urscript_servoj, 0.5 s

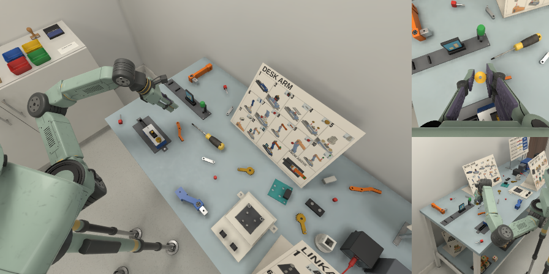R joints -53 100 63 121 77 81 -19, 657 -148 137, 28 -38 -88, -81 -59 -1, 24. Torso joints 590. Base. Camera 177 -476 795, 47 18 -86, 27 -96 -5
servoj([-0.9248, 1.7372, 1.1002, 2.1163, 1.3390, 1.4119, -0.3341])
rq_move(204)
set_torso([0.590])
set_base([0.000, 0.000, 0.0000])

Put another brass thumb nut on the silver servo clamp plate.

servoj([-1.2459, 1.5278, 1.0064, 2.3439, 1.2244, 1.5081, -0.0788])
rq_move(255)
